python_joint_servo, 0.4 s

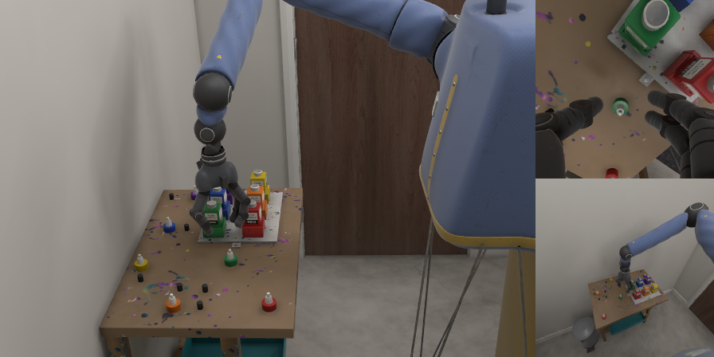R joints 112 21 -124 112 -59 10 -38, 683 -49 100, -2 1 -100, -81 -58 1, 58, tips 0 -41 176, 15 40 178, -15 39 178. Torso joints 724. Base. Camera 412 1325 946, 9 -88 -46, -100 -7 -6
arm.servo_j([1.955, 0.371, -2.166, 1.957, -1.022, 0.182, -0.667])
arm.gripper.move(0.058)
arm.move_thumb(0.000, -0.041, 0.176)
arm.move_index(0.015, 0.040, 0.178)
arm.move_middle(-0.015, 0.039, 0.178)
torso.move(0.724)
base.move(0.000, 0.000, 0.000)

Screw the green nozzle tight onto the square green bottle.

arm.servo_j([1.929, 0.289, -2.183, 1.961, -0.984, 0.136, -0.858])
arm.gripper.move(0.057)
arm.move_index(0.015, 0.040, 0.177)
arm.move_middle(-0.015, 0.040, 0.178)
